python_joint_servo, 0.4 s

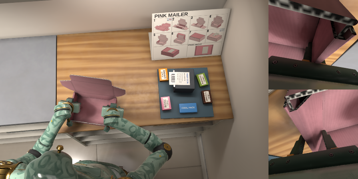R joints 49 33 -64 117 63 -106 101, 472 -106 890, 47 10 -88, -4 100 9, 51. L joints 19 2 -26 113 37 -121 66, 476 117 869, 47 0 -88, 1 100 0, 9. Torso joints 341. Base. Camera 132 -261 2306, 31 4 -95, 14 -99 1
right.servo_j([0.856, 0.569, -1.117, 2.038, 1.095, -1.850, 1.765])
right.gripper.move(0.051)
left.servo_j([0.328, 0.041, -0.455, 1.977, 0.640, -2.113, 1.154])
left.gripper.move(0.009)
torso.move(0.341)
base.move(0.000, 0.000, 0.000)

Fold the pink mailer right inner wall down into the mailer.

right.servo_j([0.866, 0.518, -1.154, 2.001, 1.104, -1.984, 1.855])
right.gripper.move(0.050)
left.servo_j([0.326, 0.051, -0.461, 1.978, 0.634, -2.096, 1.150])
left.gripper.move(0.000)
